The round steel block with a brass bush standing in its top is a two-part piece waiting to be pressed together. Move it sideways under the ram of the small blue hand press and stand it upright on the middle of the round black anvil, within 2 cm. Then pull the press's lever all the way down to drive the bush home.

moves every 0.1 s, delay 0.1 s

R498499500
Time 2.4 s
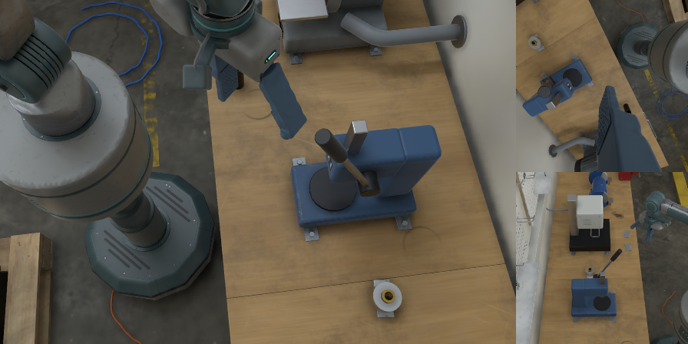C568 R488634333500600500421500561090e404583373

R503508498499502498500
R510523494498505495500
R516537490497507493500
R520545488496509491500
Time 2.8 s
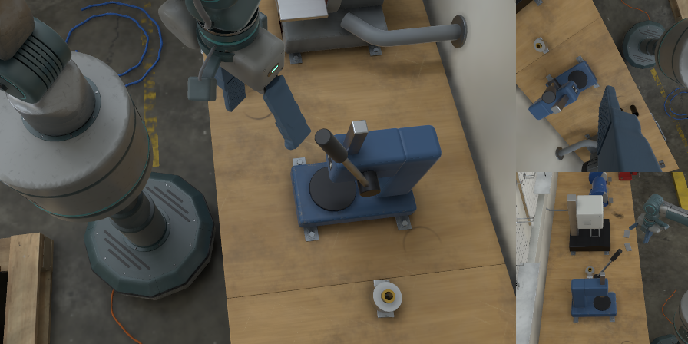C568 R492641331504600498424505565090e404583373

R521549487496510490500
R521550487496510489500
R521550487497510488500
R521549487497510488500
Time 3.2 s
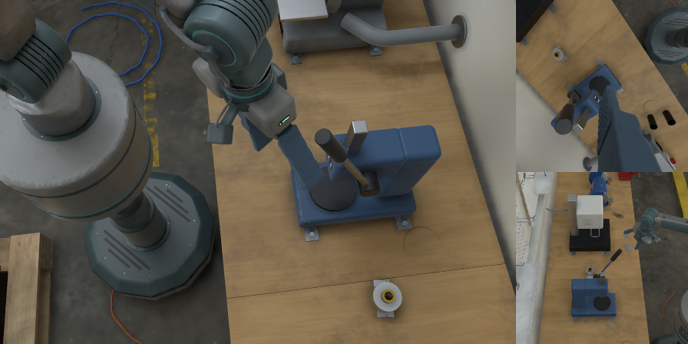C568 R502663326518598491435518574090e406584372

R520549486497510489500
R520549486497510489500
R521549486497510488500
R520549486497509488500
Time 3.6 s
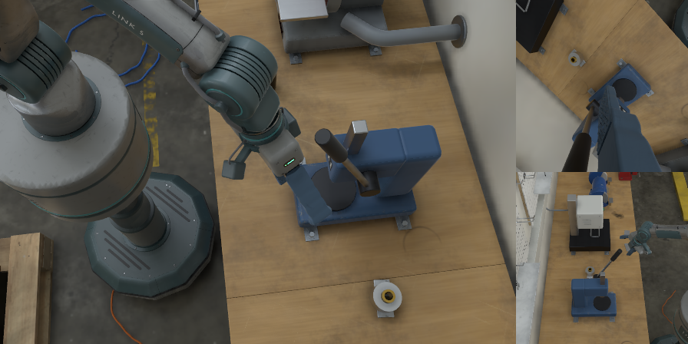C568 R512684320531594484451530582090e413585369

R520549487498509488500
R520549487499509488500
R521549486499509487500
R521549486500509487500
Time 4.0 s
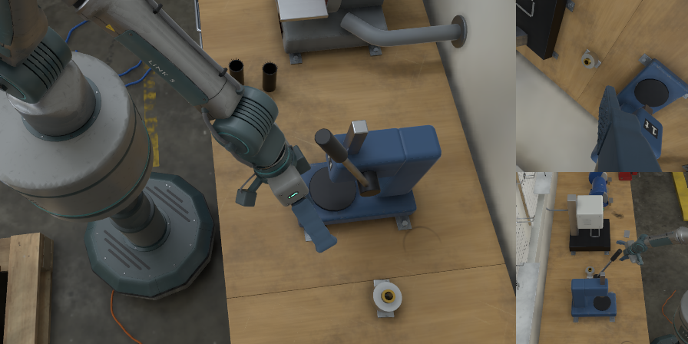C568 R521706314543587477468539586090e425590363

R521549487501508487500
R522549487502507486500
R523548488504507486500
R524548490506506485500
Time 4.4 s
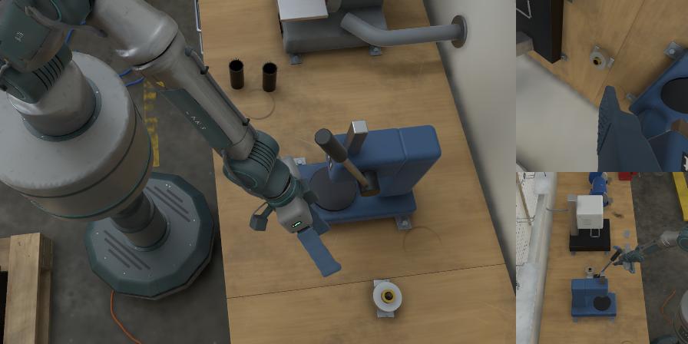C568 R532727308556578474486541590090e441600354

R524547489507506485500
R524547489509506485500
R525546490511505485500
R525545491513503486500
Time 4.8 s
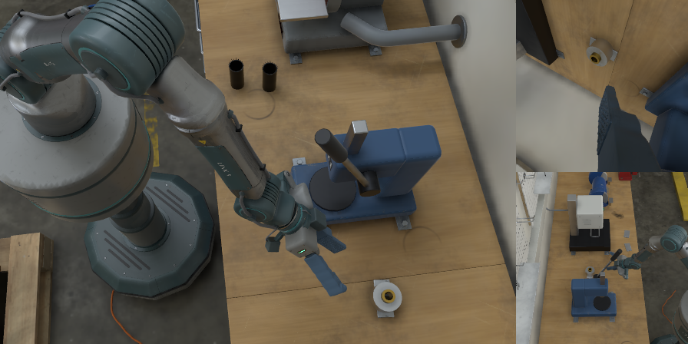C568 R543748304569569477502531595090e457618342

R525543491515502487500
R524540492516501489500
R520533494514500492500
R515524495511500494500
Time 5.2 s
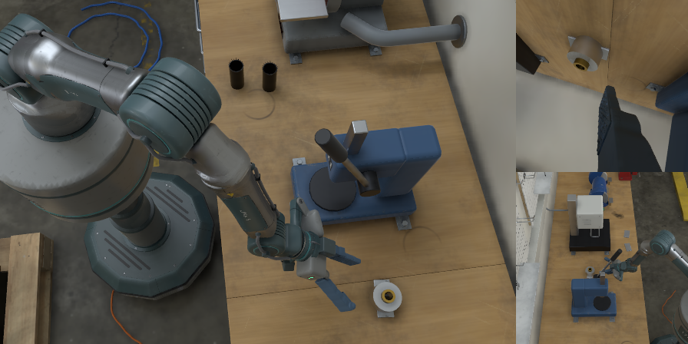C568 R554767300579560489507508599090e467640331

R508514498506500496500
R502505499
hold
R499498500500500500500
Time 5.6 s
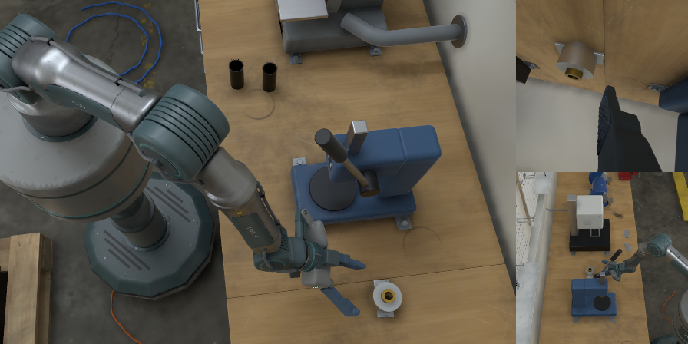C568 R558772300582557494507500600090e469650327

R499499500
hold
R507504498
R521511496
R532519495
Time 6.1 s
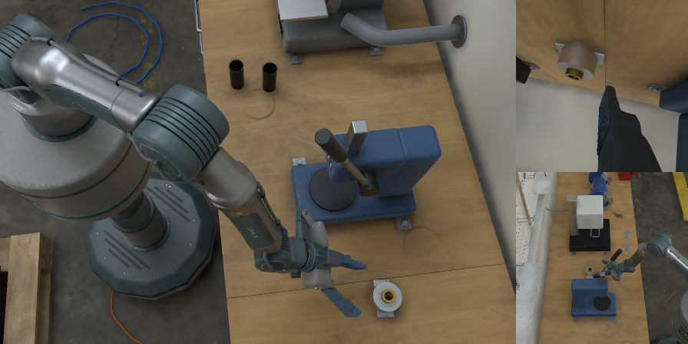C568 R559773299582557494507500600090e470652327

R536521494
R533519494500500500500
R527515494
R521512495
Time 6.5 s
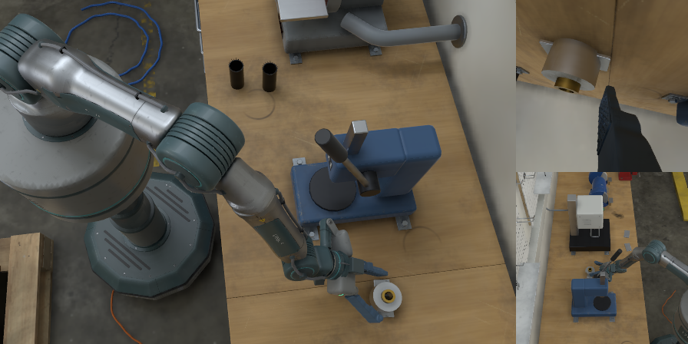C568 R574782297581558494507500600090e475666328

R517510495500500500460
R511506496500500499460
R503502497500501499460
R498499499500501500460
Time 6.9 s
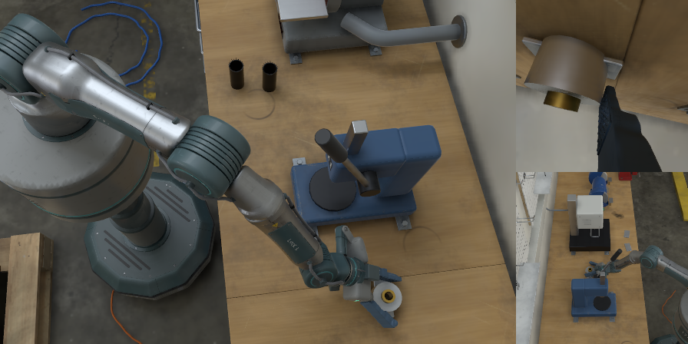C568 R582787294581558495507500600085e477677329

R498498500500500500460
R499498500500500500490
R499498500500500500490
R499498500500500500490
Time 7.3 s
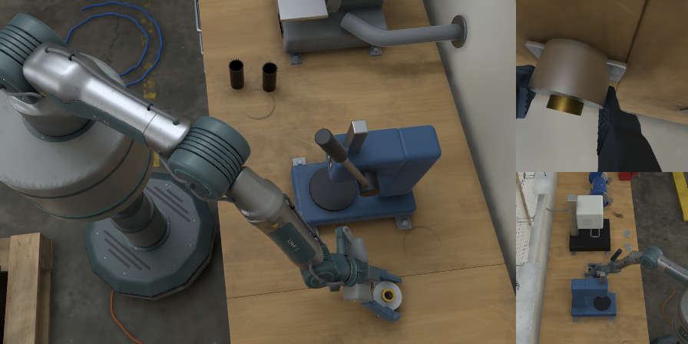C568 R582787294581558494508500600070e477677329

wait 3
R494483504
R489469507
R483459511
R476461516
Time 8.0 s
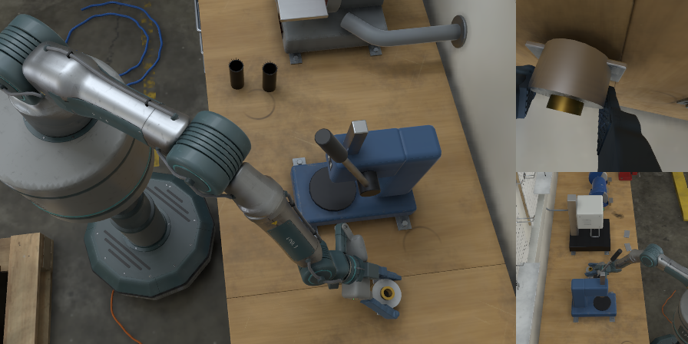C568 R580782295581558494508499600070e476670329

R469468522
R463478527500498499500
R458487529
R457492529
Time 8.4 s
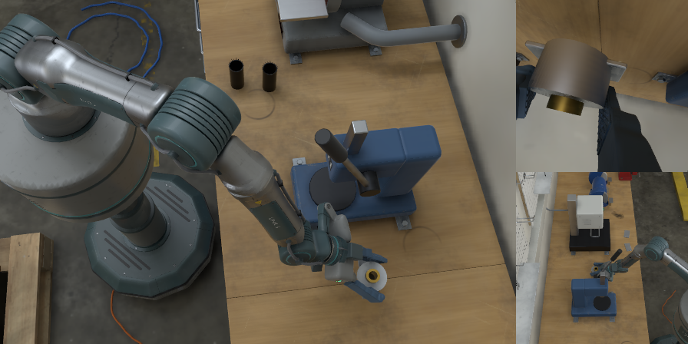C568 R568770304582558494507499600070e473651332

R457495530499499500500
R457495531
R456495531499498501500
R456495530
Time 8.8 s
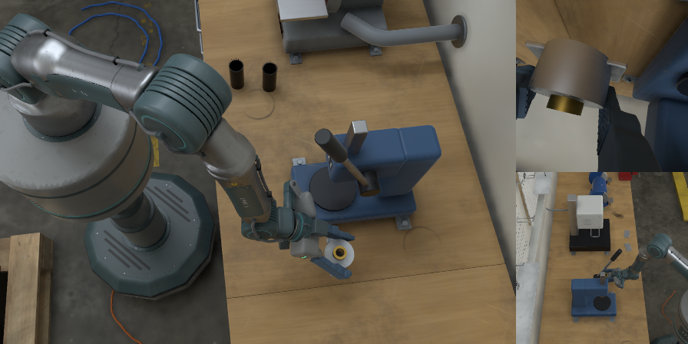C568 R550769317582557495507500600070e470642335

R456496530
R456496531500499500500
R458495530
R461495527
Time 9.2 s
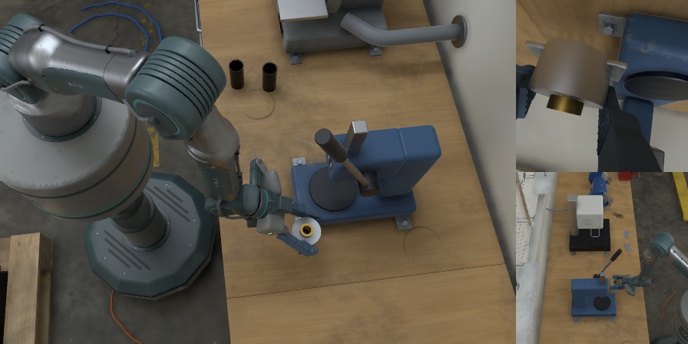C568 R531768330581558496505500600070e469637338

R469496521
R477497515
R487498508
R495498503499499500500
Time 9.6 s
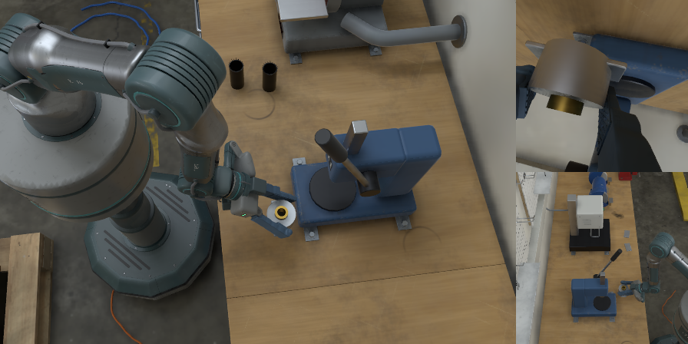C568 R518767339581558496505499600070e469636339

hold
hold
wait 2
R497496500
hold
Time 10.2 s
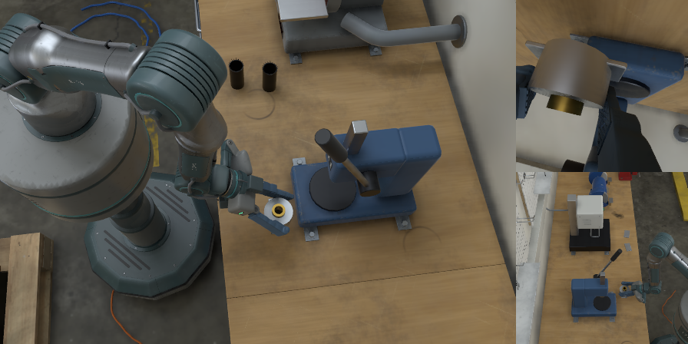C568 R517768340582558497504499600070e470636339

R497496500
hold
hold
R510498510
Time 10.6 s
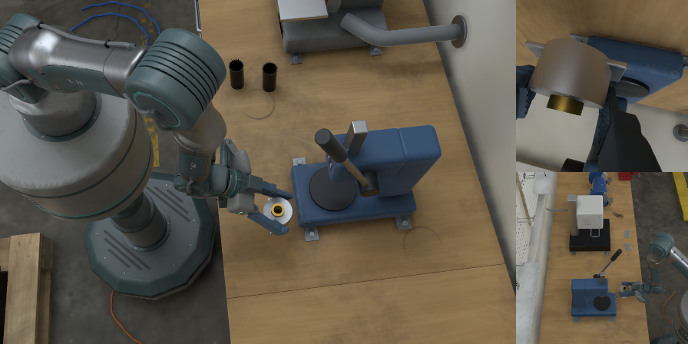C568 R517767340582558497504499600070e469636339

R522499521
R530499529
R532499530498500500500
R532499529
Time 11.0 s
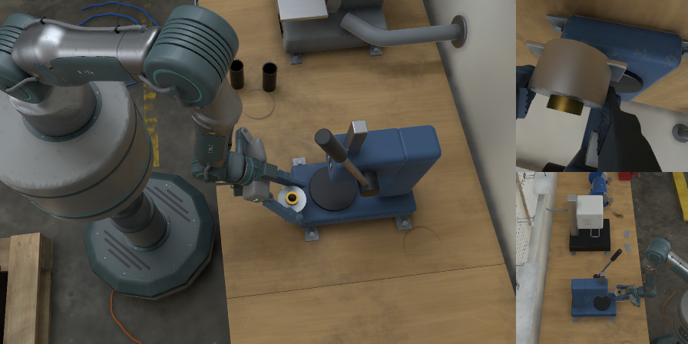C568 R527768349582558497504500600070e474636349

R532499526
R533498519
R533498512
R530499505
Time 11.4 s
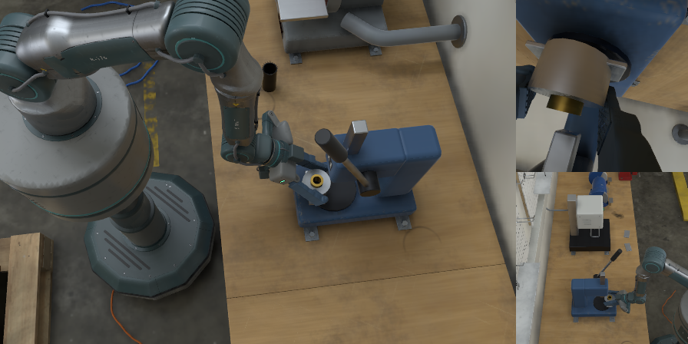C568 R542769359582558496504500600070e478638363

R524501501
R513504499
R504507499
R499505499
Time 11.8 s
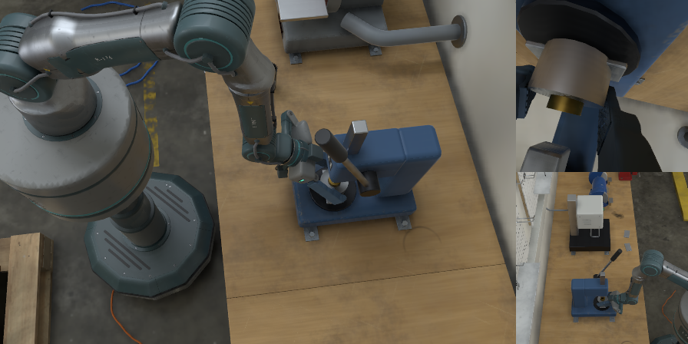C568 R552771360582558497504500600070e480641366

R498503499500500500520
hold
R498500500
hold
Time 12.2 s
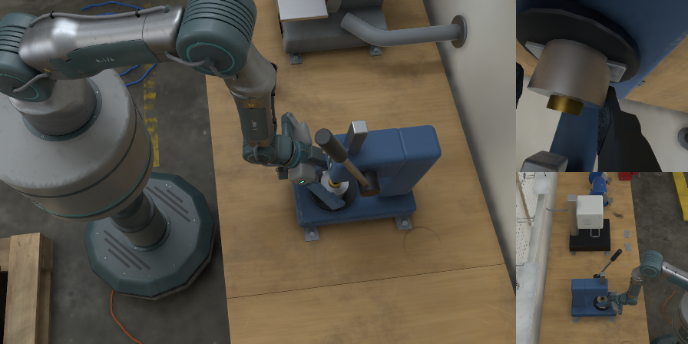C568 R552773360582557497504500600090e481643365

hold
hold
R486490503
R474481506
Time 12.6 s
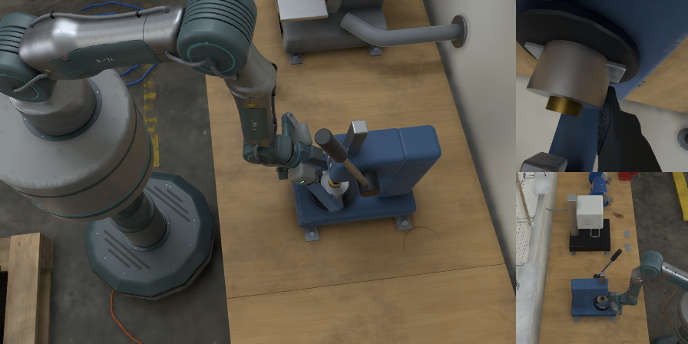C568 R552773360582558497504500600090e481643365

R464473506
R459470504500499500500
R460465499
R464460496
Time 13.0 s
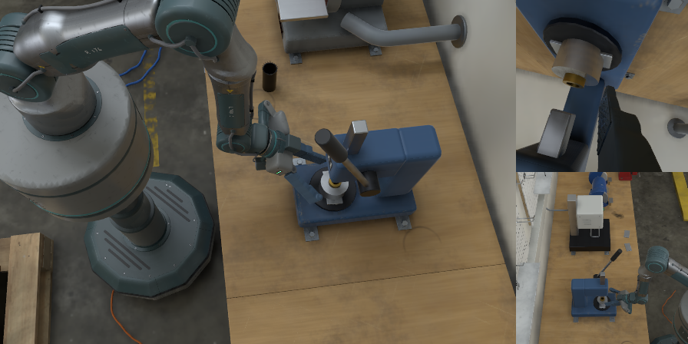C568 R536761362582558497503500600090e476632366

R470455492500498500500
R477452489500497500495
R484450485501496500500
R489449483501496499492
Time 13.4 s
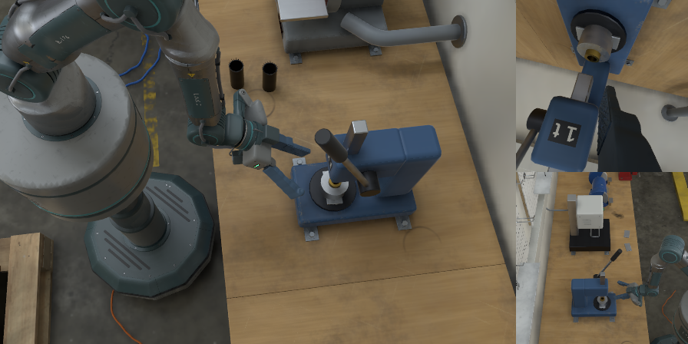C568 R525742359582558499501500600090e461614363

R490448482500497499500
R491448482500497500500
R491448483500497500500
R491448482500497500495
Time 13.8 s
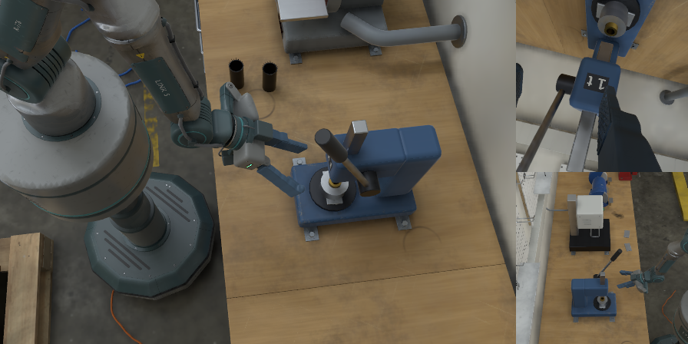C568 R521720351582557504495500600082e439597361

R491449482500497500500
R491449482500497500497
R491449483500496500500
R492449484500496500494
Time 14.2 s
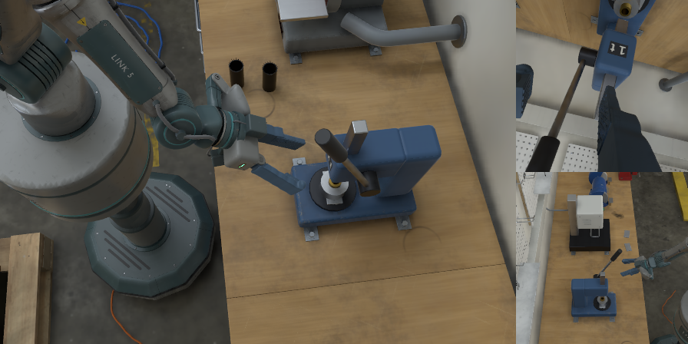C568 R517699343581558507491500600074e417587365

R499451485500497500500
R508456488500498500495
R515468494
R516481498
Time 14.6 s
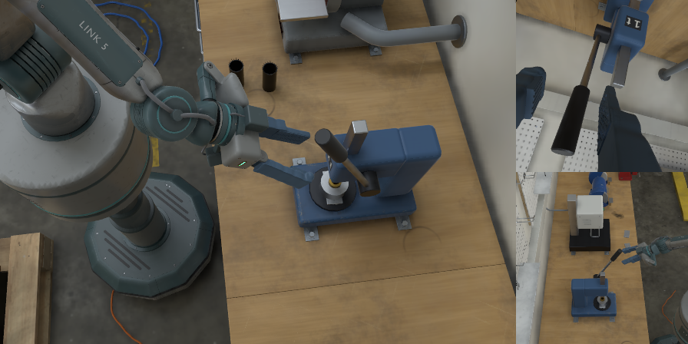C568 R519679337581558510487500599063e404583370

R510491501
R502496501500499499500
hold
hold
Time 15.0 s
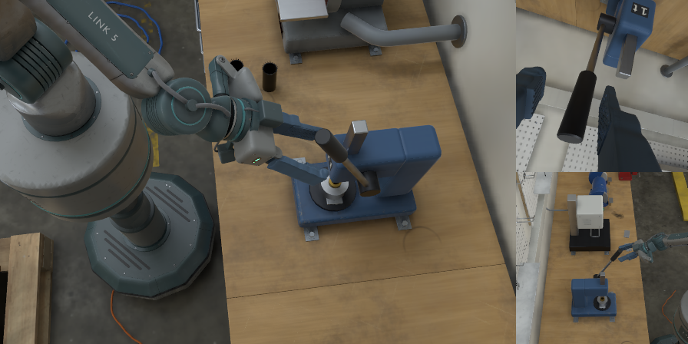C568 R523676337581558511486500599063e405583370

R507495499500501500493
R515492499500501500488
R516492499
R512493498
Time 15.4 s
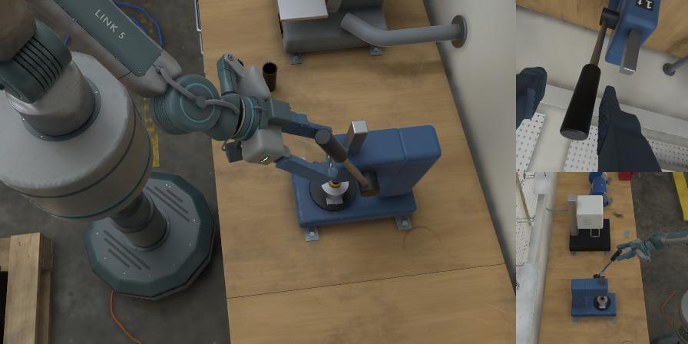C568 R527674337581557510487500599055e407584370

R505495499
hold
hold
R498498500500500500460
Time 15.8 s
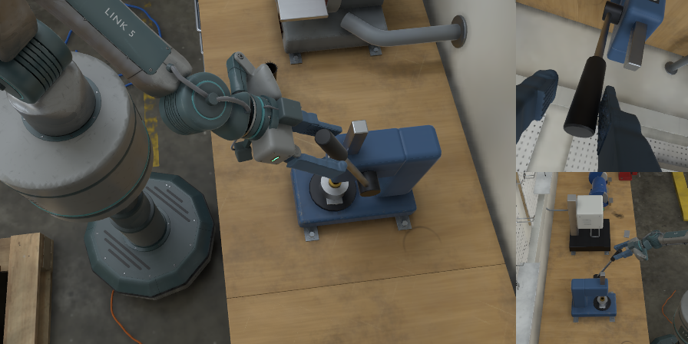C568 R529673336581557510487500599051e408584369

R499499500500500500460
R499499500500500500460
R498499500500500500460
R498498501501500499471
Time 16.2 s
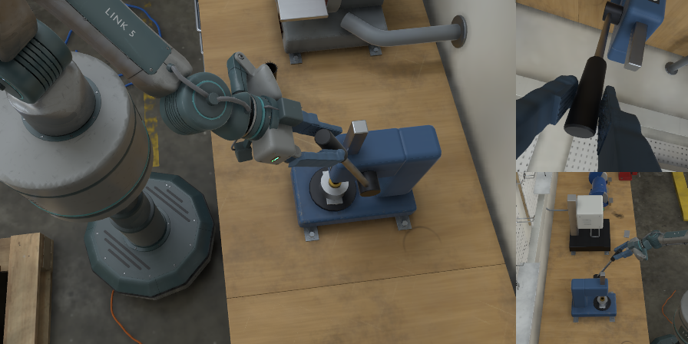C568 R530673336581558510488500599028e408584369

R497498502501500499500
R490502501501500500500
R477510498501499502500
R464520496500499503500
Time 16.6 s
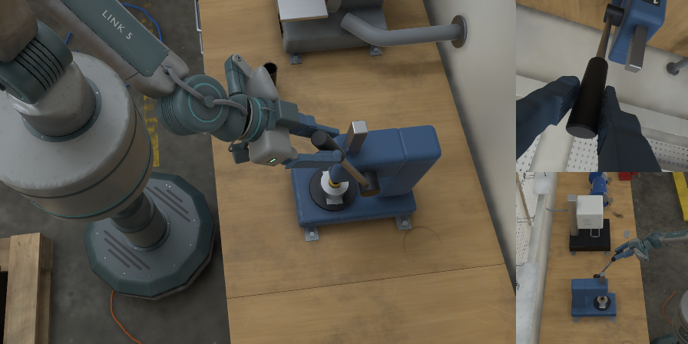C568 R527674335581557509488501599028e408584369

R457529494501500505500
R458535494500500505500
R461539494500499505500
R465542494500499506500
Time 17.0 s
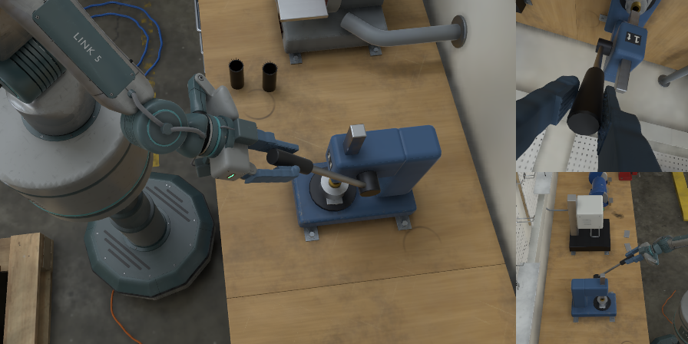C568 R511687333579561509488500599028e404584369

R471543494500499506500
R477539495500500505500
R484532495499500504500
R489527496499499504500
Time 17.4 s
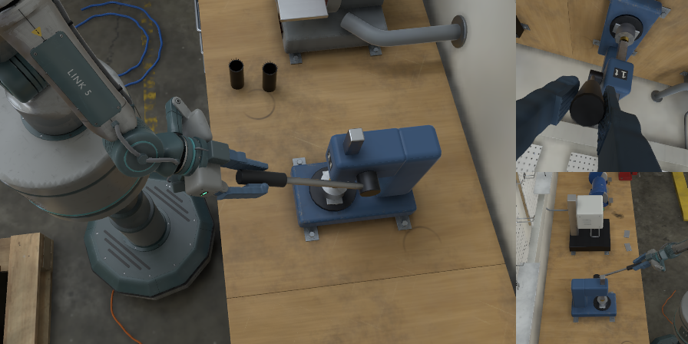C568 R499704332576565510488499599028e409585363

R491525496
R493526496499500503500
R493529496500500504500
R495528497500500504500
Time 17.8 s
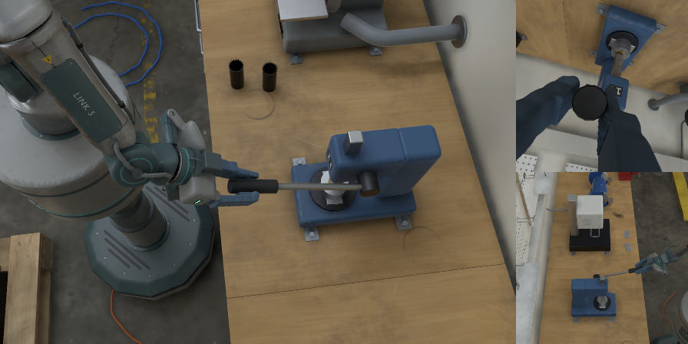C568 R495713331574566509488500599028e414588357

R496526497
R498520497500500503500
R500512497
hold
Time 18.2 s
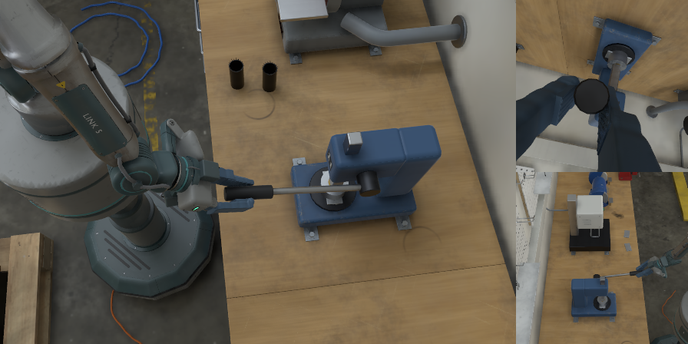C568 R493721331573568509487500599028e419591351

hold
R505488498500500500500
R510470499500500499500
R517453500500500496500
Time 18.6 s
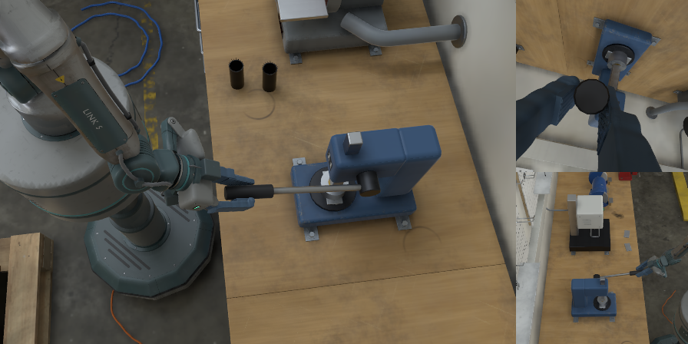C568 R494718331572569509487500599028e418590352

R522448501501500495500
R527447502501500494500
R531449503501500494500
R535452504501500494500
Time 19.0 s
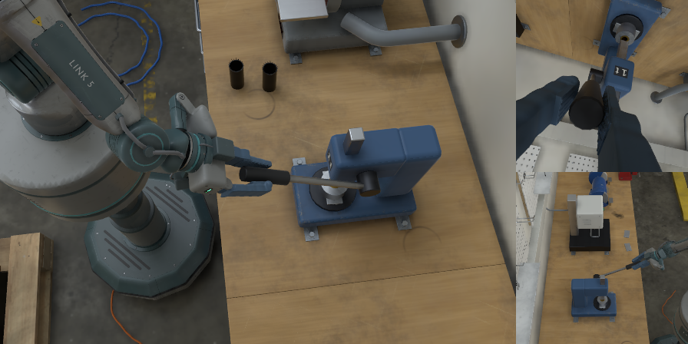C568 R503697332575565509488500599028e407585365

R538455504501500494500
R540459505501499494500
R540464505502499495500
R534472505502500495500
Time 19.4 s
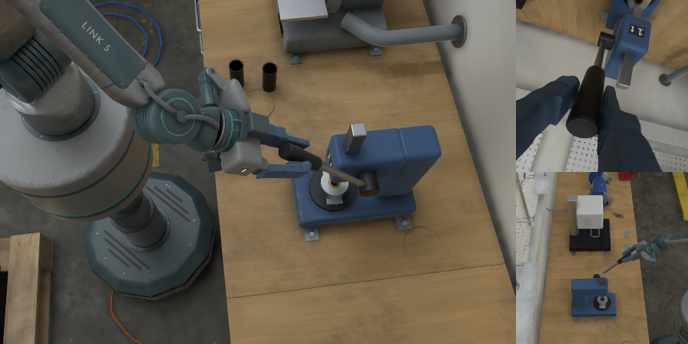C568 R519680334579561509488501599028e405584369

R524481504501500496535
R511489503
R501493503501499498540
R486488504501500498540
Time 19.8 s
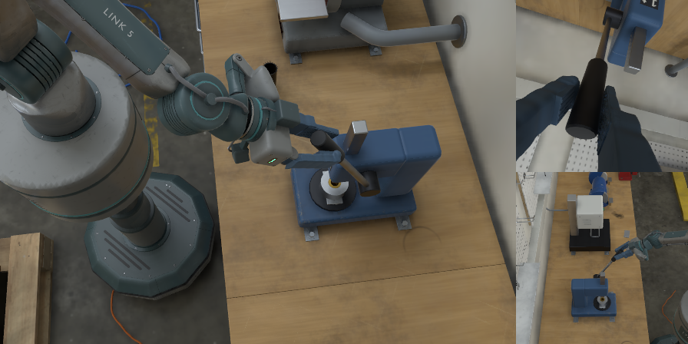C568 R529674336580559510488501599034e408584369

R473481503501500499540
R464473500500500499520
R461472496500500499507
R467477496
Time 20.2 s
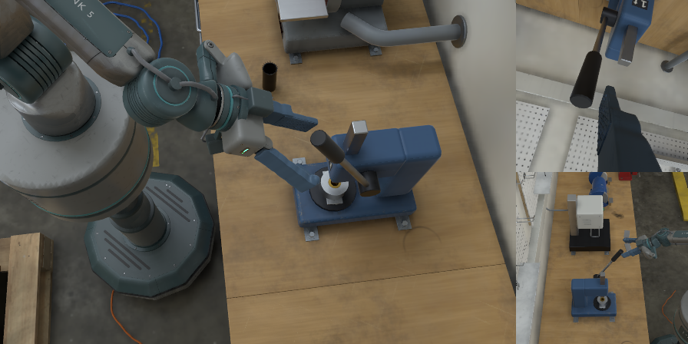C568 R517665336582557510488500599090e398582375

R477484497
R489491498
R496497499
hold
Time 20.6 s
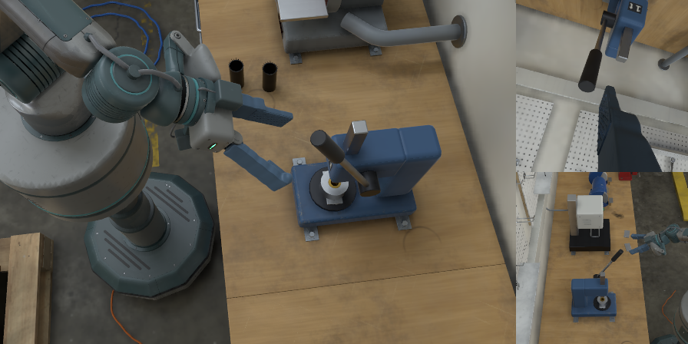C568 R509659335582557510488500599090e389582380

hold
hold
hold
hold
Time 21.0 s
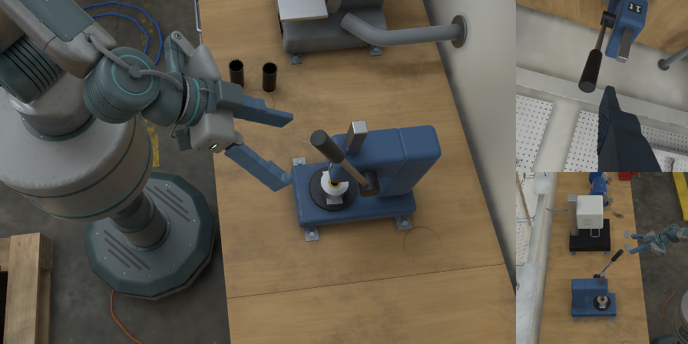C568 R509660335582557510488500599090e389582380

hold
hold
hold
hold
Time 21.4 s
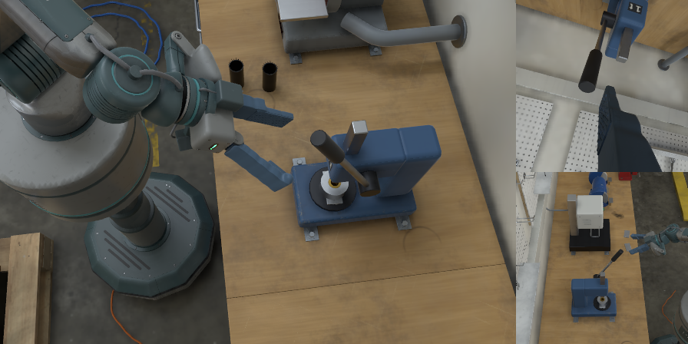C568 R509660335581557510488500599090e389582380

done
